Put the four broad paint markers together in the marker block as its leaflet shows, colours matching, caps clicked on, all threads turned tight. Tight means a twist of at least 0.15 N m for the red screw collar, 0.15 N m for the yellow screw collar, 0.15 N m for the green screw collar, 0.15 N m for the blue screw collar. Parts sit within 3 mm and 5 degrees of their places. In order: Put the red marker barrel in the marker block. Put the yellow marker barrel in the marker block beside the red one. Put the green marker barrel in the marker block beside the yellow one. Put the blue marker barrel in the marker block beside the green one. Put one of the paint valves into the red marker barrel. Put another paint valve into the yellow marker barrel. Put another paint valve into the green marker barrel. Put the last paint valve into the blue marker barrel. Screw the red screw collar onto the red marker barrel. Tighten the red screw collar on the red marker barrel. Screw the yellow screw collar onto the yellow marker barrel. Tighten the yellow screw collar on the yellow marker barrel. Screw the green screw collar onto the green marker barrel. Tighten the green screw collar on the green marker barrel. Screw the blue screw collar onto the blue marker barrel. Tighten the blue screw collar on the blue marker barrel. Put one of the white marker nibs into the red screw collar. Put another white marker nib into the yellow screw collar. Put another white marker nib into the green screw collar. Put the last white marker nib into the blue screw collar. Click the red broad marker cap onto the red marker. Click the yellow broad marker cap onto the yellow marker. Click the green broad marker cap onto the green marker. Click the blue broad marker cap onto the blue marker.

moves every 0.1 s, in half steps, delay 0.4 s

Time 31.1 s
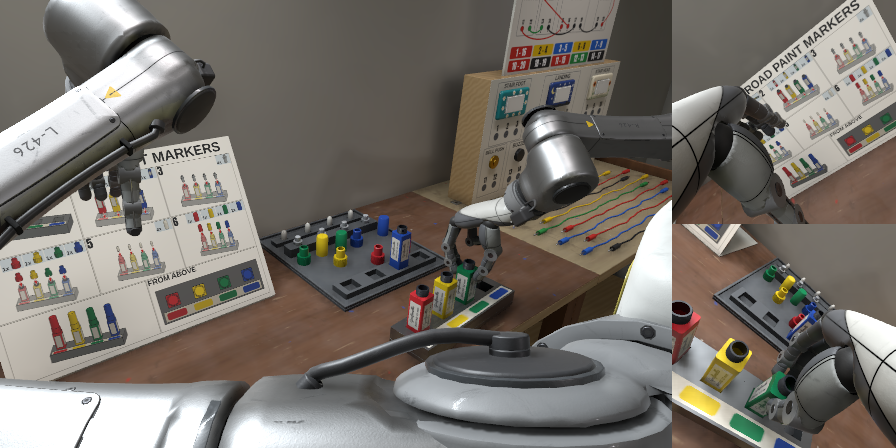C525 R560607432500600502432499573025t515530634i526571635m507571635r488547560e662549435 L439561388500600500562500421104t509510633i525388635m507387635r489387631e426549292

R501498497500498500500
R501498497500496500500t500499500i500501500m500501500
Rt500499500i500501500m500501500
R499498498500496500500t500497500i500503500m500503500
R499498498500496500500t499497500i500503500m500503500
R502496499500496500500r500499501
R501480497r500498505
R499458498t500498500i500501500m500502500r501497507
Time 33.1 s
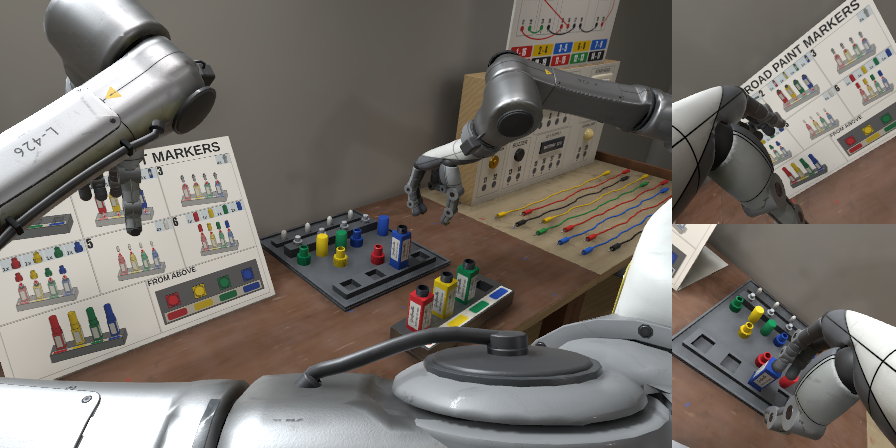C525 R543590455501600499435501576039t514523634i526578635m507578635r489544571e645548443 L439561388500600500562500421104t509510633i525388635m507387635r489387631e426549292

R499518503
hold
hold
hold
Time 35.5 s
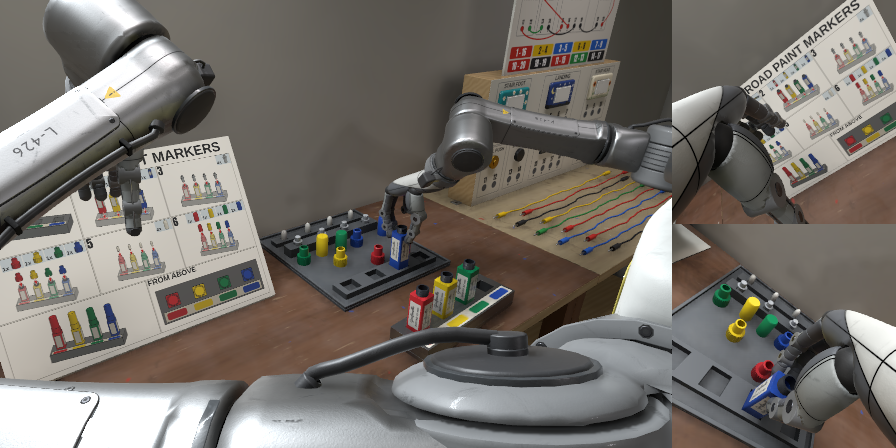C525 R535607465499600500438500579023t516532634i526571635m507571635r489544566e639558443 L439561388500600500562500421104t509510633i525388635m507387635r489387631e426549292

R592468439500494500500t501516495
R594476439500494500500t500516495i498492497r500501499
R592482439497494499500t500516496r500501499
R583490444497494499500t500516496
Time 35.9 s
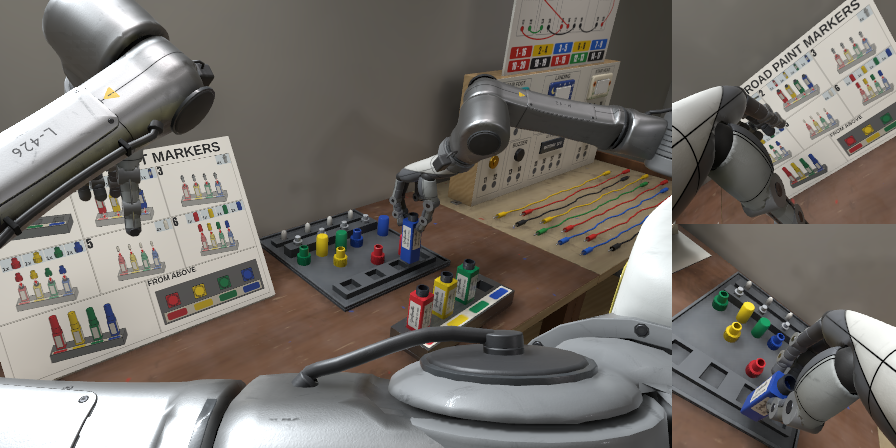C525 R544597460499600501437499578023t516532634i526571635m506571635r489545562e651550440 L438561388500600500562500421104t509510633i525388635m507387635r489387631e426549292

R569498453497494499500t500517495i499491498
R546512466t500518495
R524520482t500518495
R508516493t500518495
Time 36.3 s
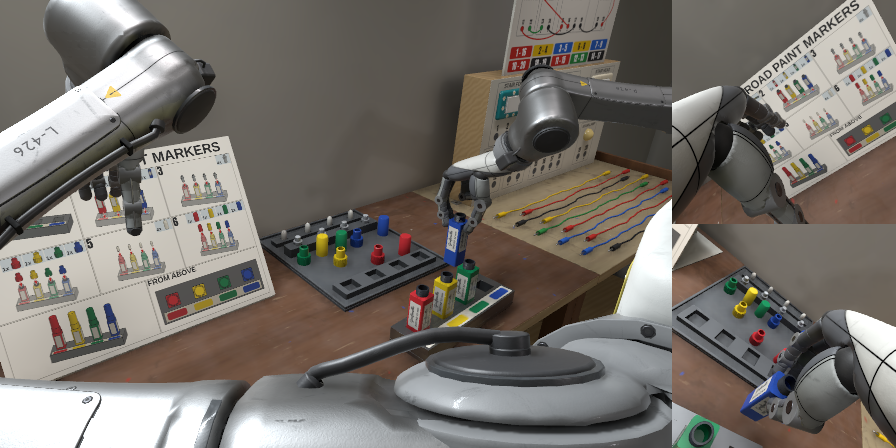C525 R565593447499600501433498575023t515532634i525571635m506571634r489546560e670537430 L439561388500600500562500421104t509510633i525388635m507387635r489387631e426549292

R503506497t500517495
Rt499516495m500493498
Rt499515496i499492498
Rt499515496
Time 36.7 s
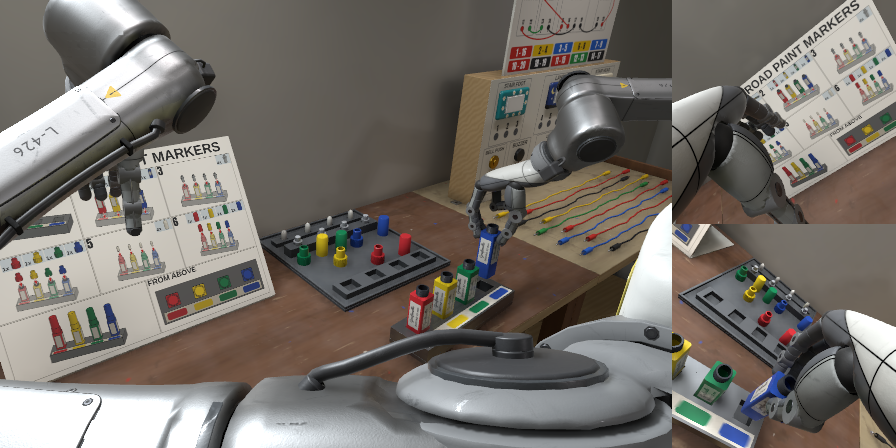C525 R571596442499600500432499574023t516532634i525571635m506571635r489546560e675532425 L439561388500600500562500421104t509510633i525388635m507387635r489387631e426549292

Rt499514496
R500500500t499514496i500493498m500494498
R500506500501498502500t499514496
R499512498t498513496
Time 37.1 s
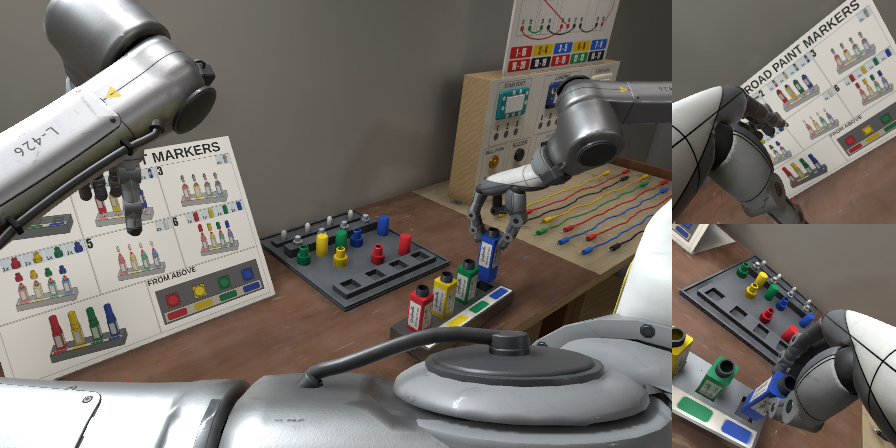C525 R571596442499600500432499574023t515532634i525571635m507571635r489546560e676532425 L439561388500600500562500421104t509510633i525388635m507387635r489387631e426549292

R501514497t498513496
R499512498t498513496
R499508498t498514496
Rt498515496
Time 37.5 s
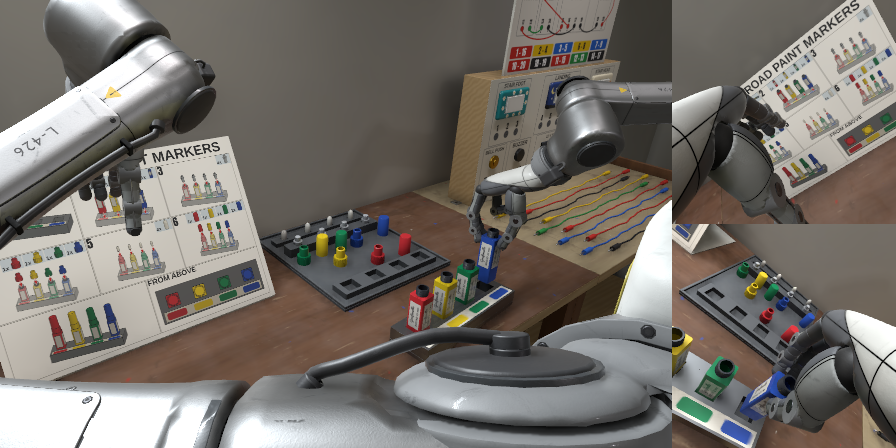C525 R571597443499600500432499573023t515532634i526571635m507571635r489546560e676533425 L439561388500600500562500421104t509510633i525388635m507387635r489387631e426549292

R501500496t498515495
Rt498515495
Rt498515496
Rt498515496i499492498m500493497
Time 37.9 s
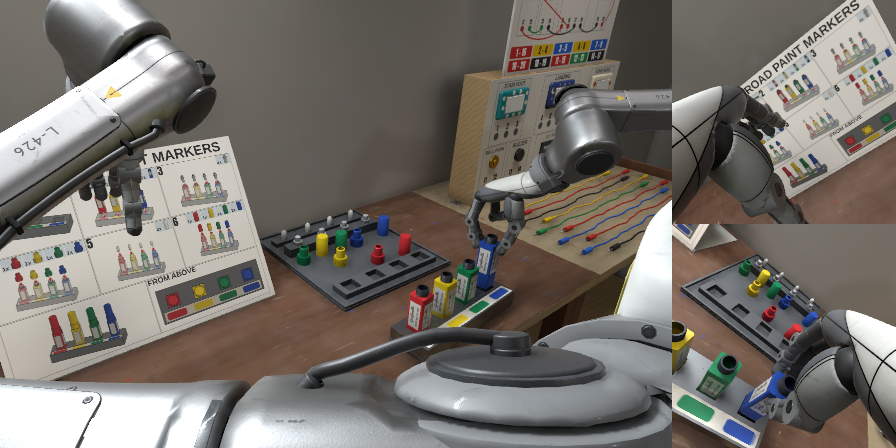C525 R571600443498600500432499573023t515531634i526571635m507571635r489546560e676534425 L439561388500600500562500421104t509510633i525388635m507387635r489387631e426549292

R500498500t498516496
R502500499t498516495
R502500499t498516495
Rt498516496
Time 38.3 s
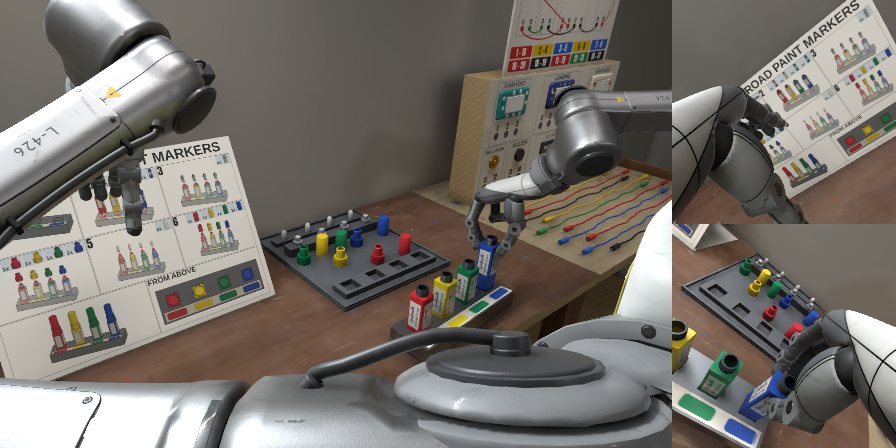C525 R571600442498600500432499573023t515532634i526571635m507571635r489546560e676534425 L439561388500600500562500421104t509510633i525388635m507387635r489387631e426549292

Rt498515496
Rt498515496
Rt498515496i498493498
Rt498514496m499494498
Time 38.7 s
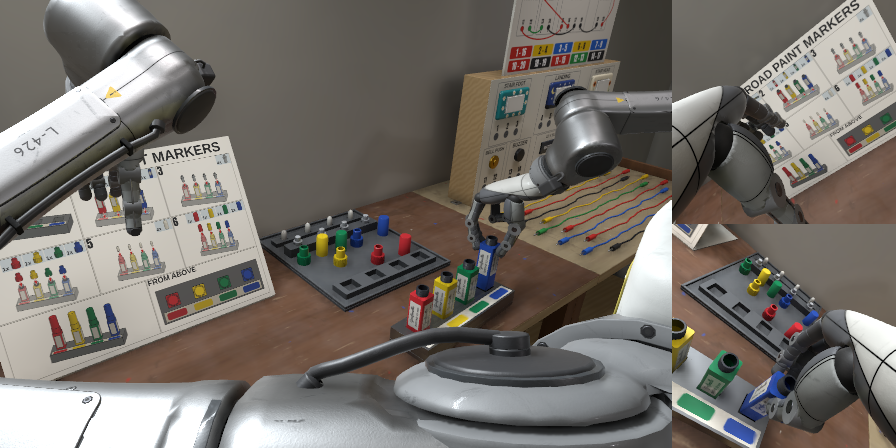C525 R571600443498600500432499573023t515532634i526571635m507571635r489546560e676534425 L439561388500600500562500421104t509510633i525388635m507387635r489387631e426549292

R501500496t498514496
R501506496t498514496
R501512496t498514496
R499514498t498515496
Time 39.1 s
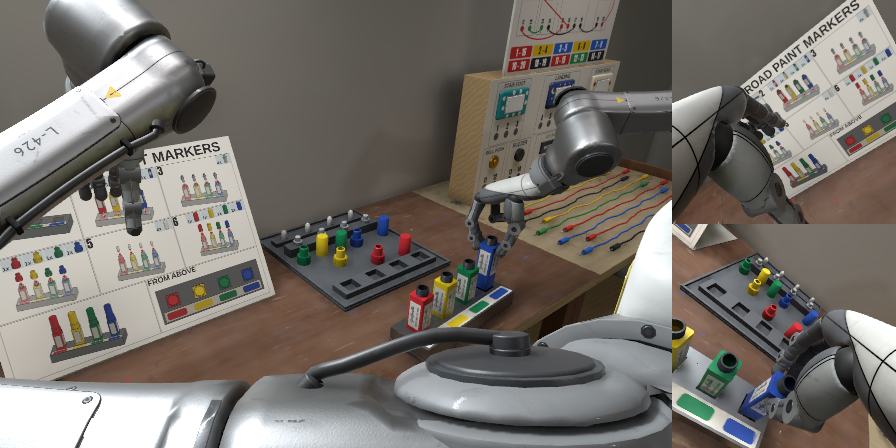C525 R571600443498600500432499573023t515531634i525571635m507571635r489546560e676534425 L439561388500600500562500421104t509510633i525388635m507387635r489387631e426549292

R499516498t498515496
R501518497t498515496
R501518497t497514496i500493498
R501512497t497514496
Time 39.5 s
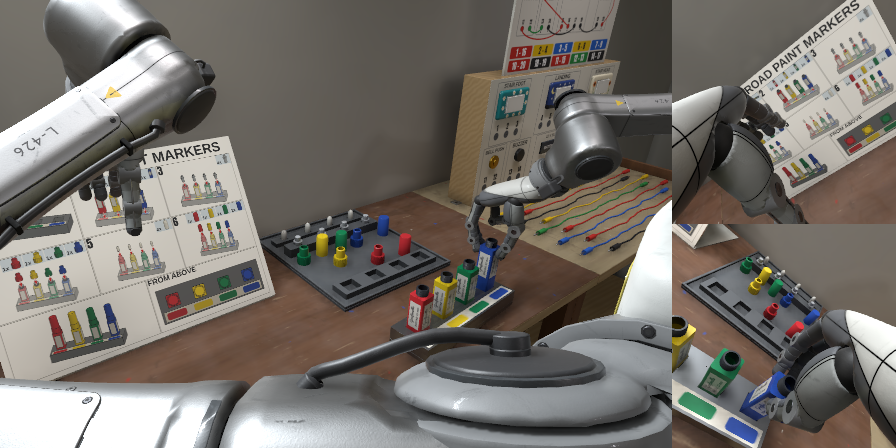C525 R571602442498600500432499573023t515531634i525571635m507571635r489546560e675536425 L439561388500600500562500421104t509510633i525388635m507387635r489387631e426549292

Rt497514496
R501500497t497514496
Rt497515496
Rt497515496
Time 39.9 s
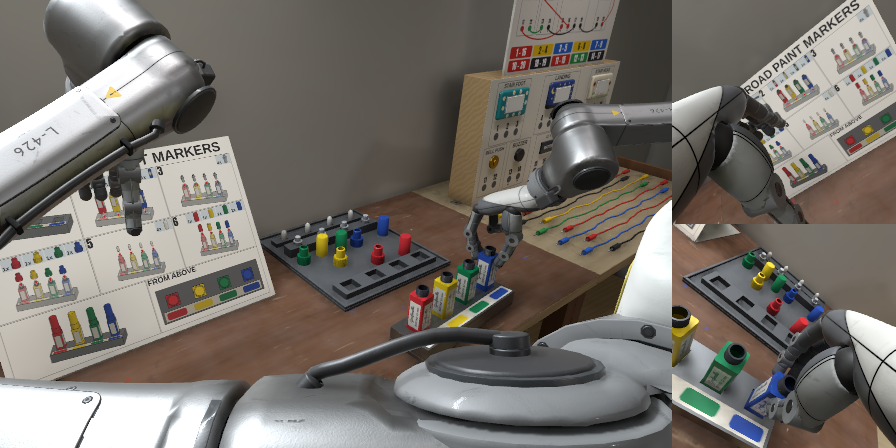C525 R571606442498600500432499573023t515531634i525571635m507571635r489546560e675538426 L439561388500600500562500421104t509510633i525388635m507387635r489387631e426549292

Rt498507498i499496499m500497499
Rt500499500i500499500m500499500
R499498498500498500500i500501500m500501500
hold
R501500497500496500500t500500499i500502500m500502500
Rt500499500
R501498497500496500500t499497500i500504500m500504500
R499496498500496500500i500503500m500503500
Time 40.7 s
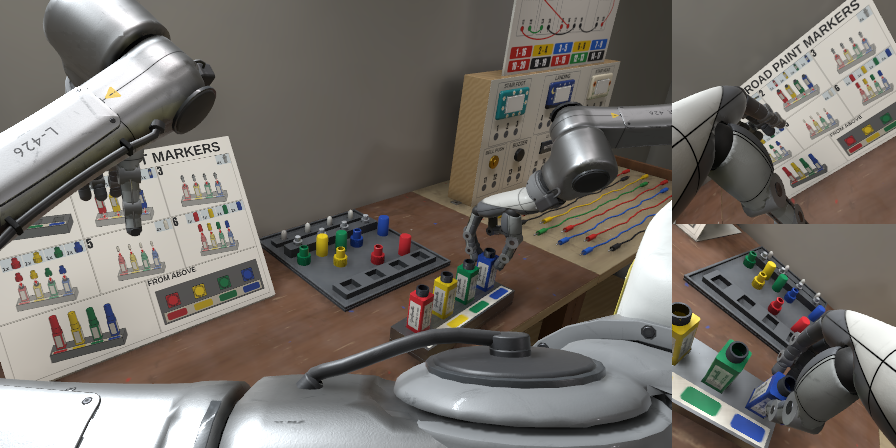C525 R571606443498600500431499572027t515530634i526572635m507572635r489546560e675538426 L439561388500600500562500421104t509510633i525388635m507387635r489387631e426549292

R499486498500496500500t499497500i500502500m500502500r500499503
R501468497r500499506
R496444501t501504500i500497500m500497500r500497511
R485424505500504500500i500496500m500496500
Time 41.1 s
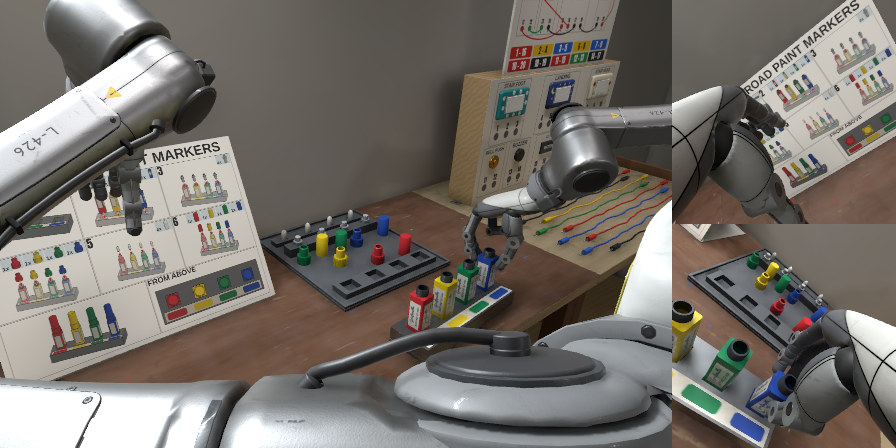C525 R571606442499600500429499570032t515527634i526576635m507576635r489546560e676537425 L439561388500600500562500421104t509510633i525388635m507387635r489387631e426549292

R462420514500506500500i500496500m500496500r500499505
R437432526500508500500t500501500i499500500m500499500
R417452535500510500500t500507498i499497499m500497499r500501499
R405470539500510500500t500499500i500501500m500501500r500500501
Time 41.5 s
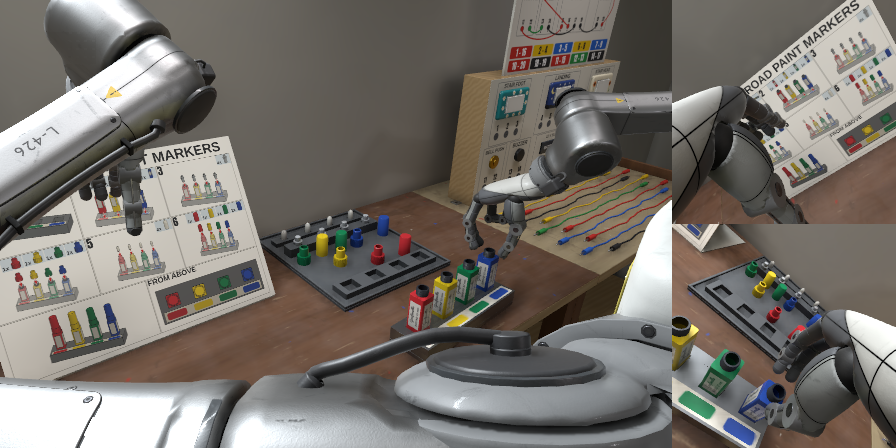C525 R570596443498600500429499570028t515529634i526574635m507574635r489543570e675533425 L439561388500600500562500421104t509510633i525388635m507387635r489387631e426549292

R401484540502510499500t500504499i500497500m500498500r500500499
R401492540502510499500t500507498i500496499m500496499r500500497
R401498540502510499500t501512497i499494499m500494498
R401504540503510501500t499496502i500501501m500501501r500500501
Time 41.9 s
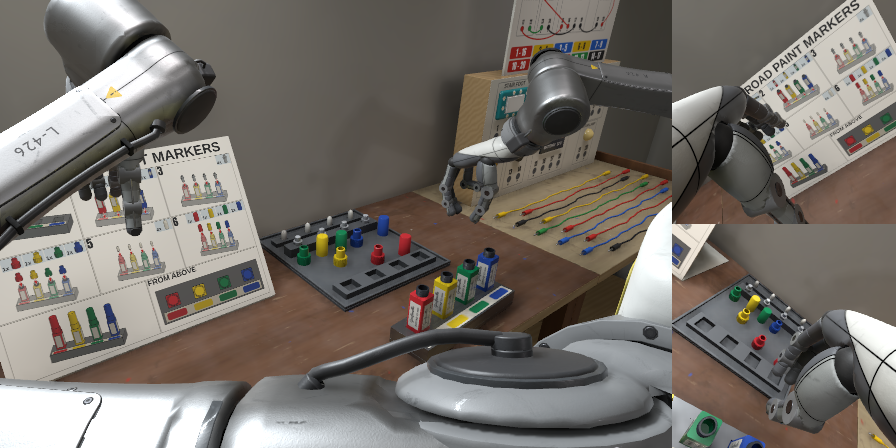C525 R554586450498600499434500575021t516534633i525571635m507571634r489544571e659541437 L439561389500600500562500421104t509510633i525388635m507387635r489387631e426549292

R401508540503510501500t498492502
R404514541503510501500i501503501r500500503
R404518541504510501500
R404522541504510501500
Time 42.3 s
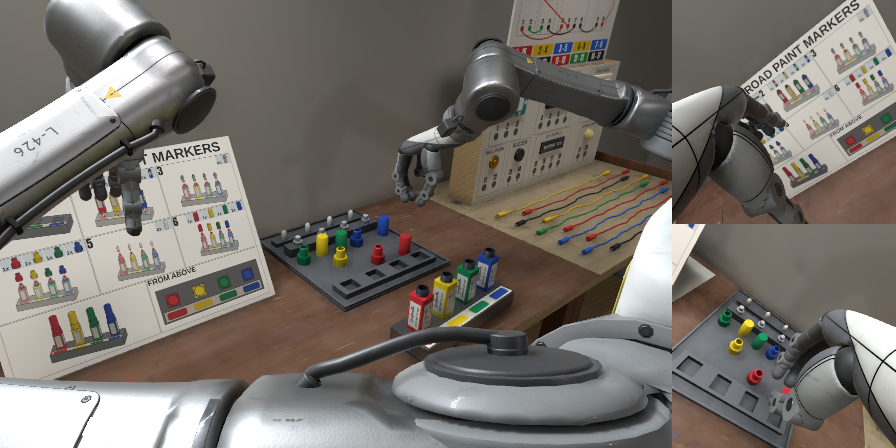C525 R533585459499600499439500579011t517540632i525567634m507567633r489544568e636548445 L439561388500600500562500421104t509510633i525388635m507387635r489387631e426549292

R404524541503510501500
R406530542503510501500
R410536541503510501500
R413540538503508501500e402522481
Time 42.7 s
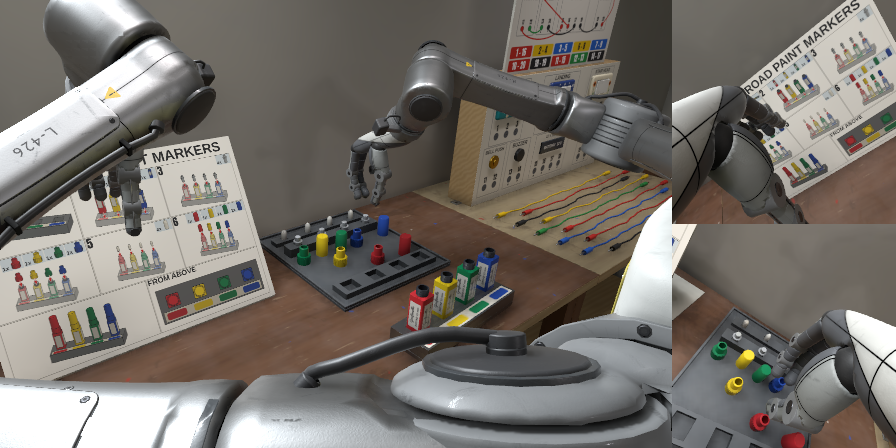C525 R510589468500600499446501584023t515531634i526570635m507571635r489544571e614551448 L438561388500600500562500421104t509510633i525388635m507387635r489387631e426549292

R423544535503508503500e411524478
R440550528505508503500e426524477
R462548518505506503500
R484542509
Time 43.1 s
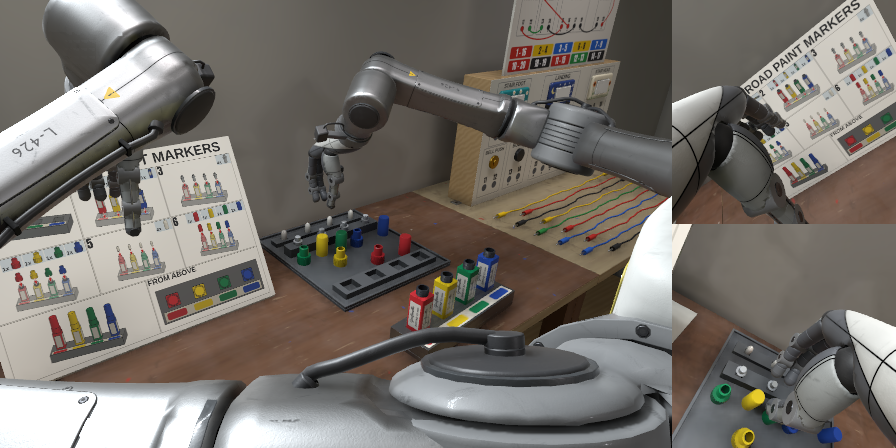C525 R494596476501600498450502587023t515531634i526570635m507571635r489544571e593554445 L438561388500600500562500421104t509510633i525388635m507387635r489387631e426548292

R499530504503502501500
hold
hold
hold
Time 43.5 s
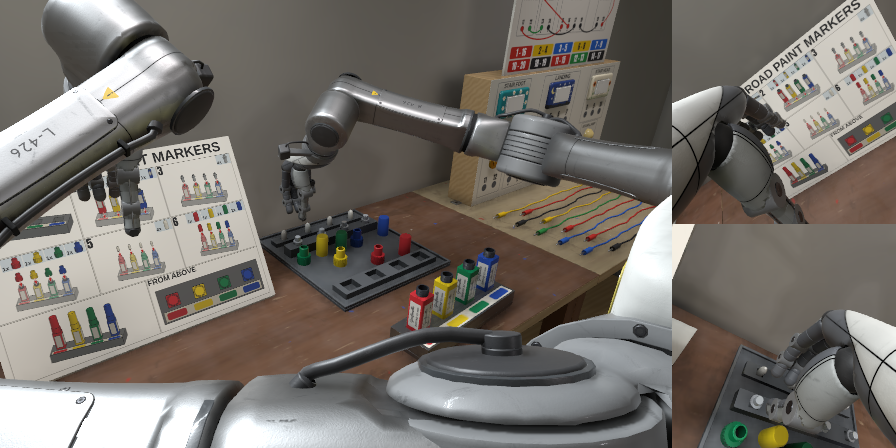C525 R484606480500600500454500589023t515531634i526570635m507571635r489544571e583558442 L438561388500600500562500421104t509510633i525388635m507387635r489387631e426548292

hold
hold
hold
R504500501
hold
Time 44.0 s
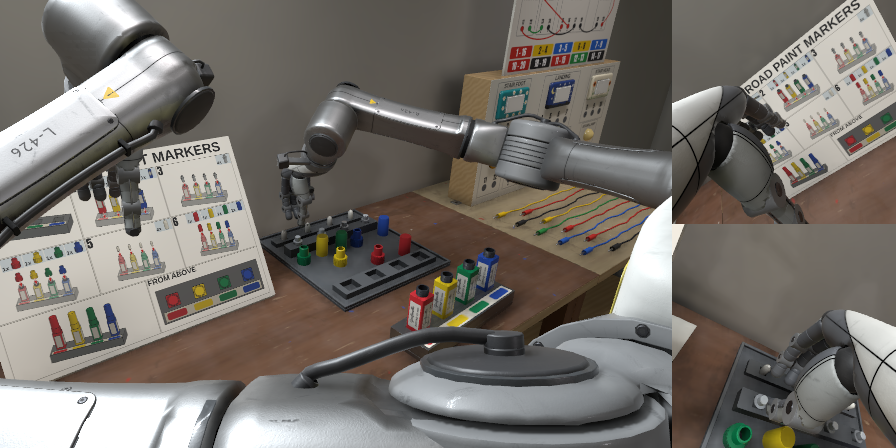C525 R484607480500600500454500589023t515531634i526570635m507571635r489544571e583559442 L438561388500600500562500421104t509510633i525388635m507387635r489387631e426548292

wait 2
R502514499t500502500i500497500m500497500
R501530497t500504499i500498499m500498499r500500499
R501540497498500501500t500501500i500499500m500499500r500499500
R502538499t500503501i500497500m500497500
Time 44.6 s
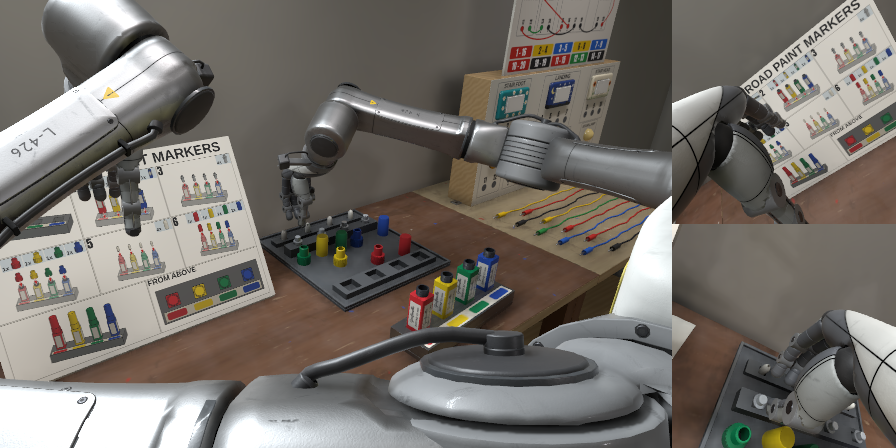C525 R484607480500600500454500589023t515531634i526570635m507571635r489544571e583559442 L438561388500600500562500421104t509510633i525388635m507387635r489387631e426548292

R504530499501500502500t500502501m500496501r500500501
R504518499t500503500i500495500m500495500
R501508497t501505500i500495500m500495500
R501504497t501505500i500495500m500494500
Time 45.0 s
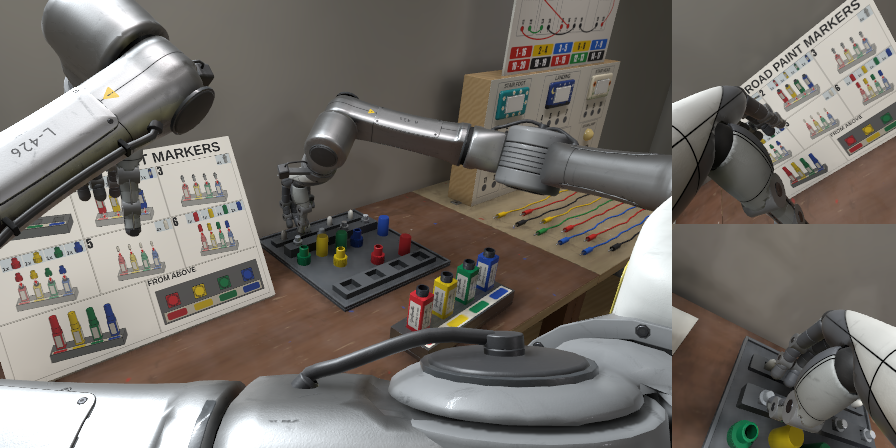C525 R484615480500600499454501589019t516533634i526568635m507569635r489543571e583562441 L438561388500600500562500421104t509510633i525388635m507387635r489387631e426548292

Ri500495500m500495500
Rt500499500i500495500m500499500
Ri500495500m500500499
Rt500503500i500499500m500497499
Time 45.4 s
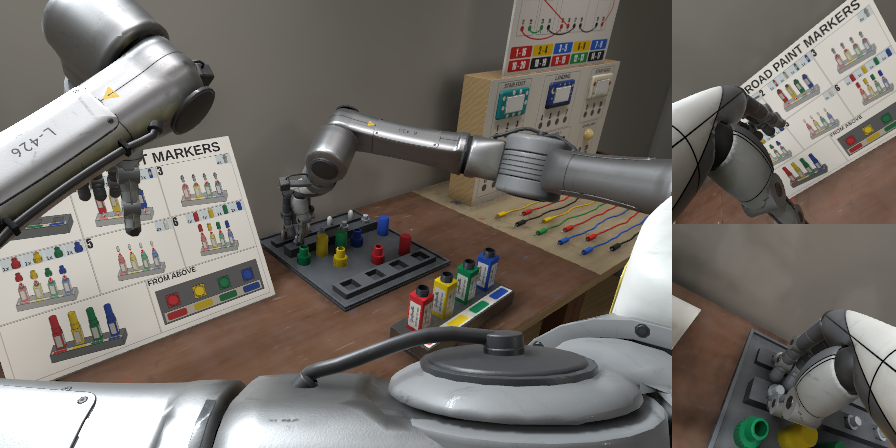C525 R484618480499600500454500589008t516538634i526562635m507563636r489543572e583564441 L438561388500600500562500421104t509510633i525388635m507387635r489387631e426548292

Rt501508498i499499499m500495498r500500498
Rt501512496i499497498m500493497r500500497
R502494499t501513496i499496498m500492497r500500497
R502478499t501508497i499498499m499493497r500500497
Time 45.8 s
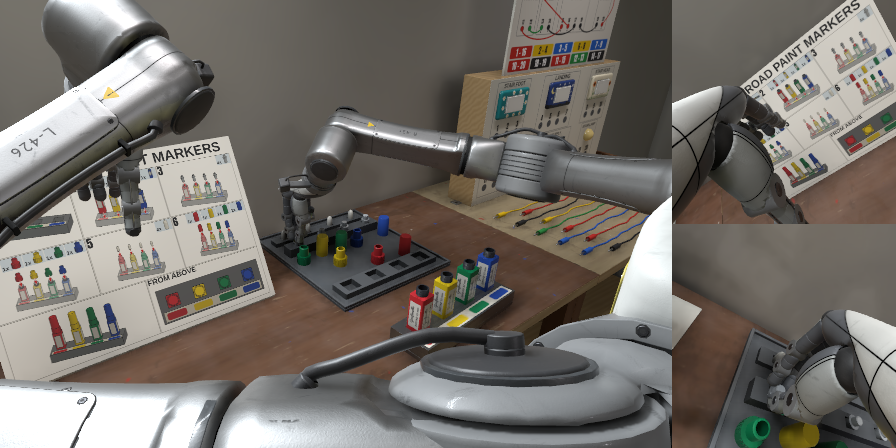C525 R484618480499600500454500589007t516537635i526558636m507562636r489543572e583564441 L438561388500600500562500421104t509510633i525388635m507387635r489387631e426549292

R505456496t500507498m499494497r500500497
R514436483t500507498r500500497e511480507
R525424467500498500500t500507498m500493497r500500497e523478512
R540428447500496500500
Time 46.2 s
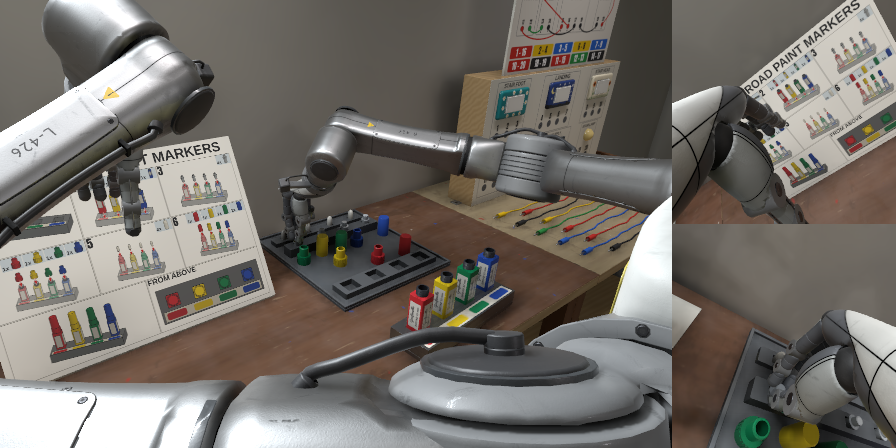C525 R484618480500600500454500589004t517540634i526557635m507562636r489544569e583563441 L438561388500600500562500421104t509510633i525388635m507387635r489387631e426549292

R554438432t500509498i499496499r500501497
R562450424497496499500t500510497m500492496r500501497
R562458419497496499500t500511497
R562462419497496499500t500511496i499495498m499491496r500501498e542492508
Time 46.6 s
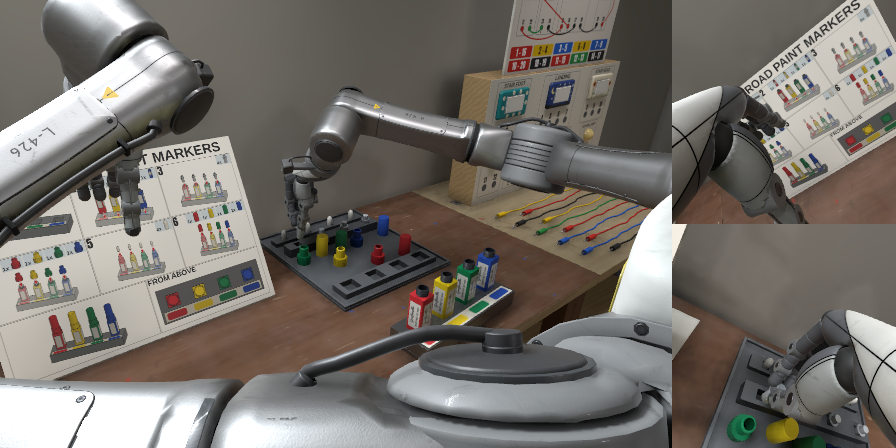C525 R487605476499600501454499589004t517540634i525558635m507562636r489544565e589558444 L438561388500600500562500421104t509510633i525388635m507387635r489387631e426548292

R562466417t500511496
R564470417497496497500t500511496r500501499
R565470414t501512496m500492496r500502499
R565472414497496499500
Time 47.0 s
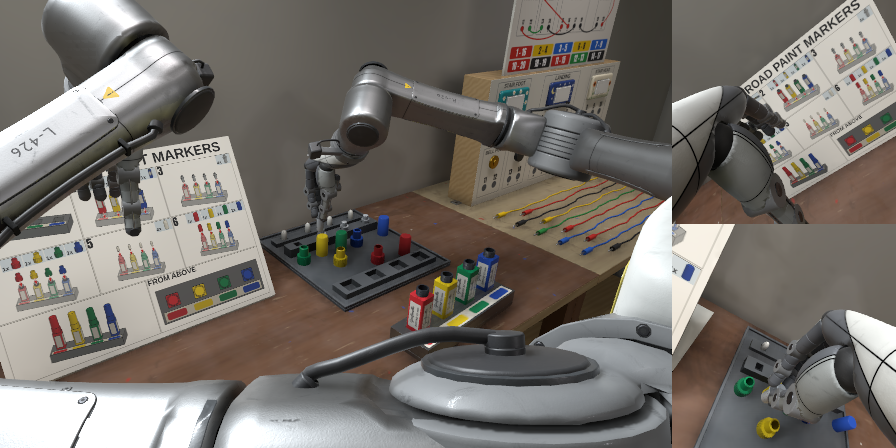C525 R501594458498600501451498587003t517540634i525558635m507562636r489545562e601555447 L438561388500600500562500421104t509510633i525388635m507387635r489387631e426549292

R565476414497496499500t501511496e528494502
R567480414499496498500t501511496e523496501
R567482414499496498500t501511496e517488501
R565484414e518460505
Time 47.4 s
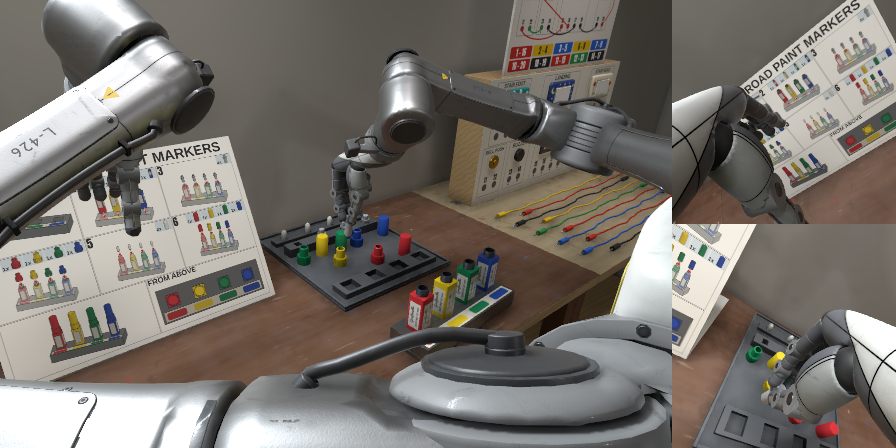C525 R512589443499600500449499586003t517540634i525557635m506562636r489546560e610552448 L438561388500600500562500421104t509510633i525388635m507387635r489387631e426549292

R562490417497496497500e513440502
R554496426e507440502
R546506439e500458500
R530516461e500478500
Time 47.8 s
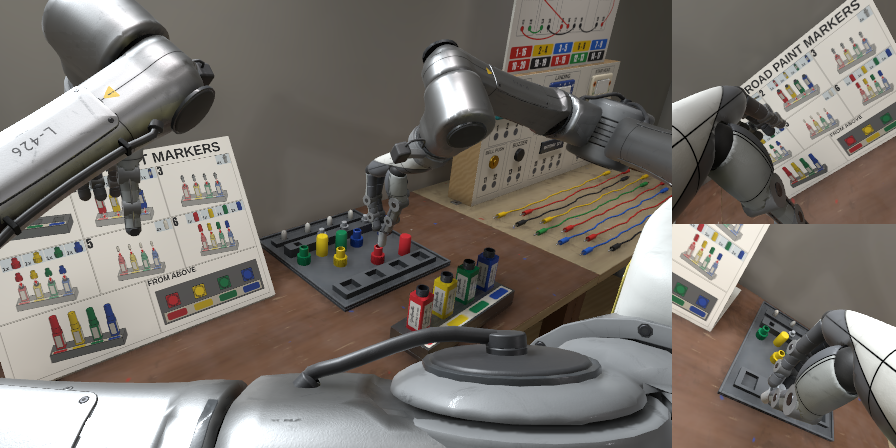C525 R526585426498600501447498585003t517541634i525557635m507562636r489547560e615548448 L439561388500600500562500421104t509510633i525388635m507387635r489387631e426549292

R515524481
R506518492t501509498i500497499
R503504497t501508498i500498499m500493497
Rt501508498r500499500
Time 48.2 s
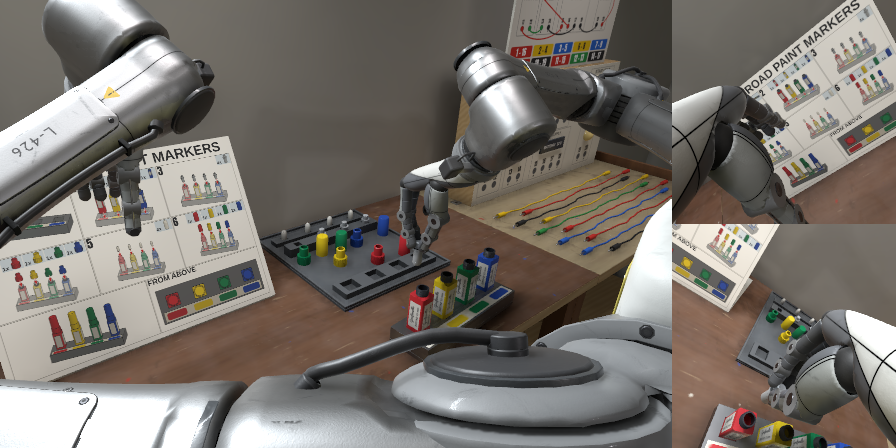C525 R536585412498600501446499584003t517541634i525557635m507562636r489547560e616538448 L438561388500600500562500421104t509510633i525388635m507387635r489387631e426548292

R501498497500498500500t501508498
Rt501508498
hold
R502500499502500499500
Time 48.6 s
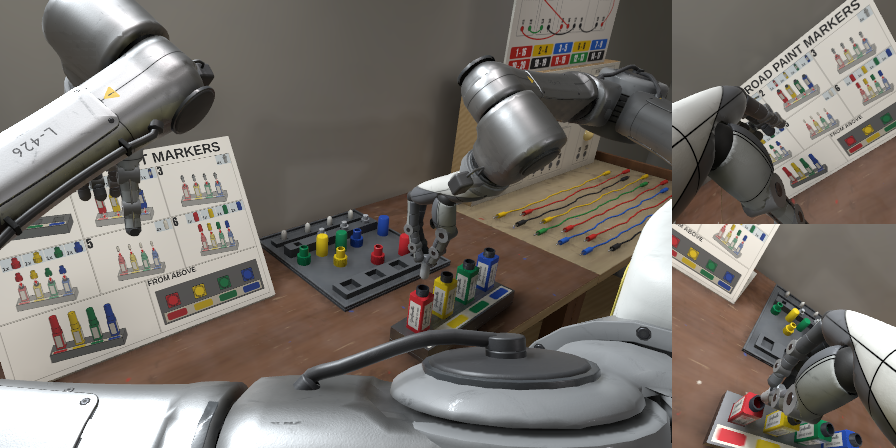C525 R537588411499600500446500584003t517540634i526557635m507562637r489547560e616539448 L438561388500600500562500421104t509510633i525388635m507387635r489387631e426549292

R501506496511500494500e468488500
R498510492518500490500e445472499
R498512494516500491500e453468496
R499514496t501510497i499497499m499492496e476482497
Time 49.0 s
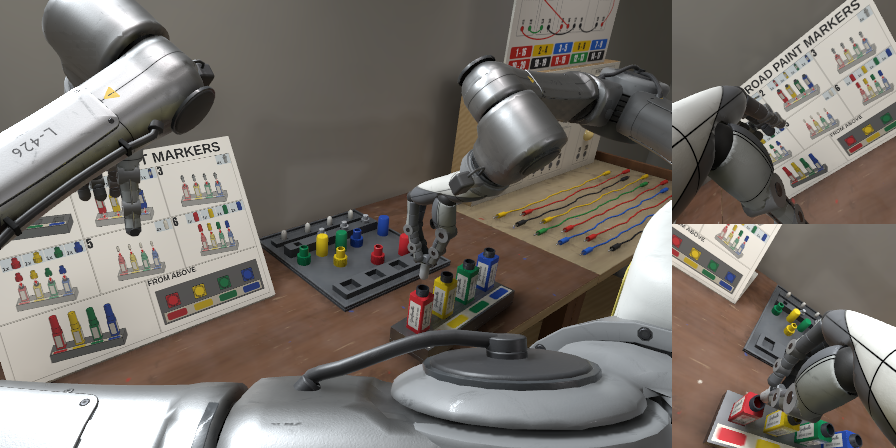C525 R537588411500600501445499584003t517541634i526558635m507562637r489546560e616539448 L438561388500600500562500421104t509510633i525388635m507387635r489387631e426549292

R502510499t501508497e498488501
R504504499t501508497m499493496e503488501
R506510498t501507498e499496498
R501514497t501508498m500493497e501508502
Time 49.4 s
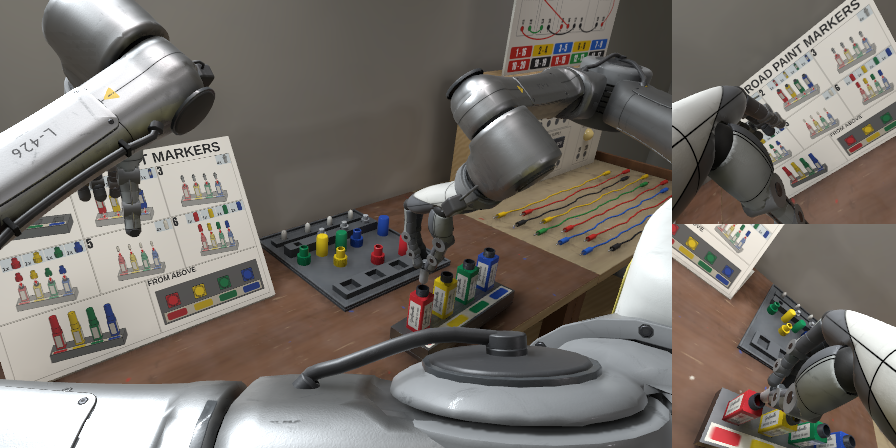C525 R537591411505599510445495583003t517541634i526558635m507562637r489546560e607534448 L438562388500600500562500421104t509510633i525388635m507387635r489387631e426549292

R500516500
R502516499
R503518497
R501516497
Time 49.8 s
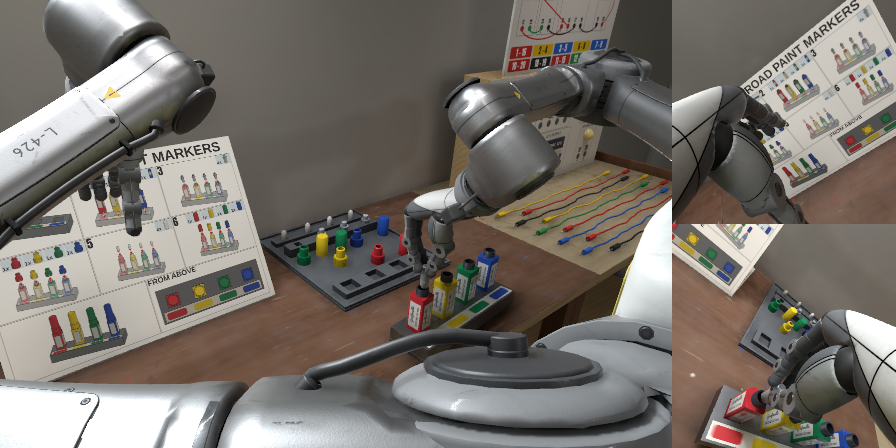C525 R537594411505599509445495583003t517541634i525557635m507562637r489546560e607533448 L438561388500600500562500421104t509510633i525388635m507387635r489387631e426549292

R502516499
R502516499
R502510499
hold
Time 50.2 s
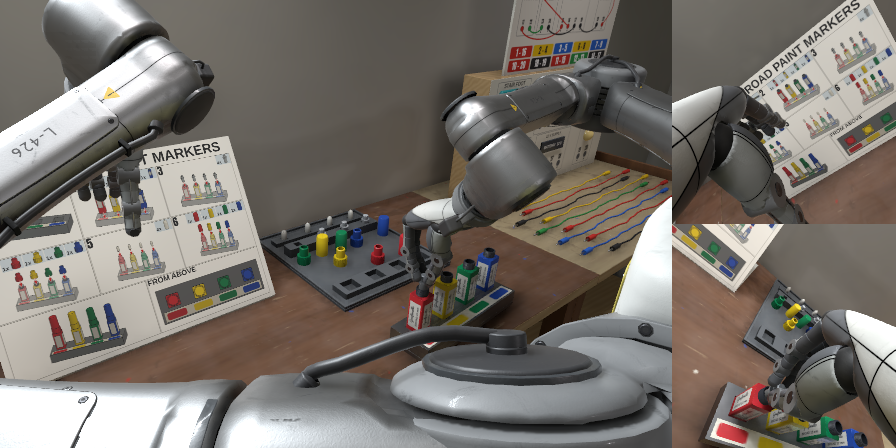C525 R537597411505599509445495583003t517541634i526558635m507562637r489546560e606536448 L438561388500600500562500421104t509510633i525388635m507387635r489387631e426548292

Rt501509497
Rt501510497m499492496
Rt501508497m499494497
Rt500503499i500499500m500498499
Rt500499500i500501500m501500500
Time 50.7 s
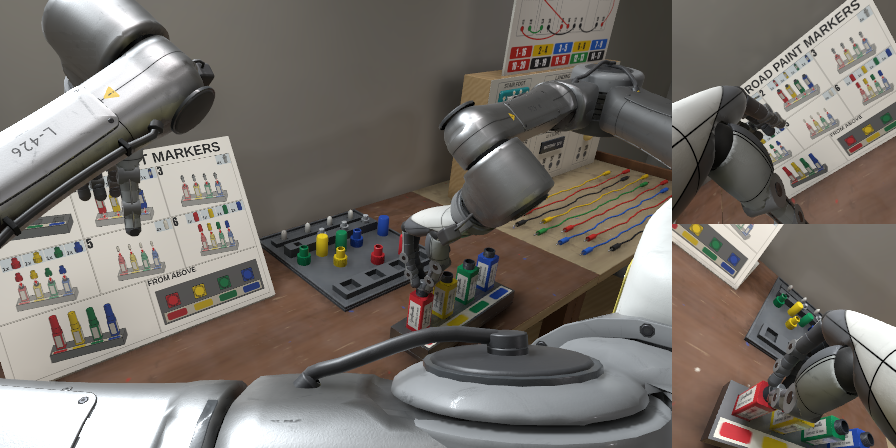C525 R537599411505599510445495583003t517540634i525557635m507562637r489546560e606537448 L438561388500600500562500421104t509510633i525388635m507387635r489387631e426548292

R504500499m501501500
R502500499500498500500t500499500i500502500m500502500
R502500499500496500500t500499500
R502500499500496500500t499497500i500504500m500504500
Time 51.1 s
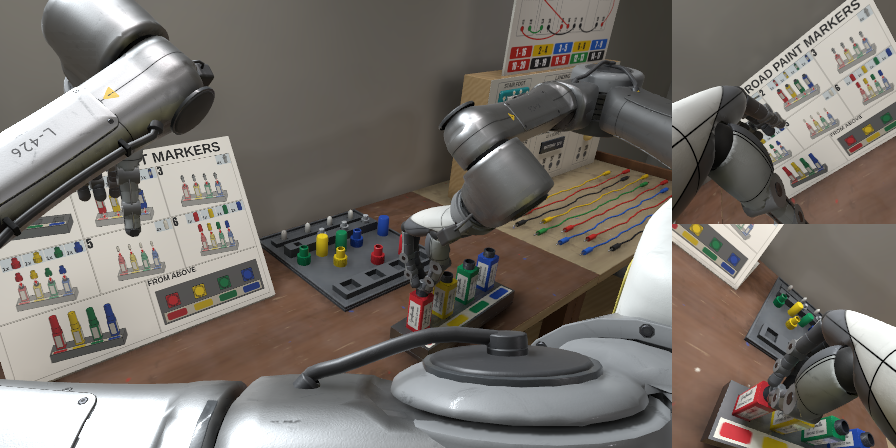C525 R537599411505599510445495583004t517540634i526557635m507562636r489546560e606537448 L438561388500600500562500421104t509510633i525388635m507387635r489387631e426548292

R502500499500496500500t499492500i500509500m500507500r500499503
R502496499500496500500t499491500i500511500m500505499r500498506
R502480499t499494500i500507501m500502499r500497507
R498462507t500499500i500502501r500498507
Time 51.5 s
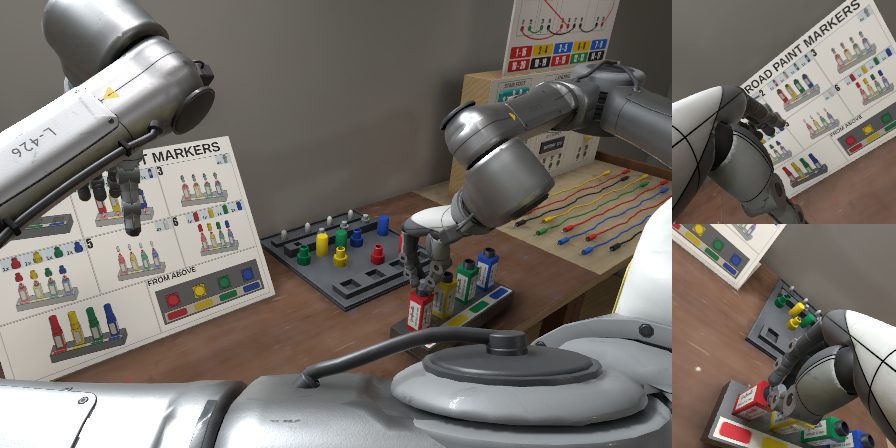C525 R537599411505599510443495582009t516538634i526560635m507565636r489546560e607537448 L438561388500600500562500421104t509510633i525388635m507387635r489387631e426548292

R490456535498504501500t500499500i500502501m500502500r500499505
R481462567496508501500t500499500
R476474589496510501500t500499500
R473486599497510503500r500500501
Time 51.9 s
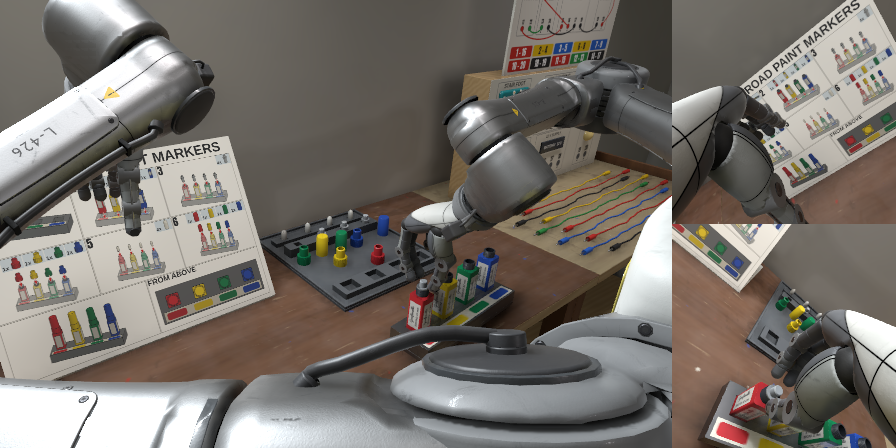C525 R537596411505599510442495581022t515531634i526569635m507569635r489543568e609534448 L438561388500600500562500421104t509510633i525388635m507387635r489387631e426548292

R470494604499510503500t500501500
R470500604499510503500
R470504602499510504500
R471506601499510504500
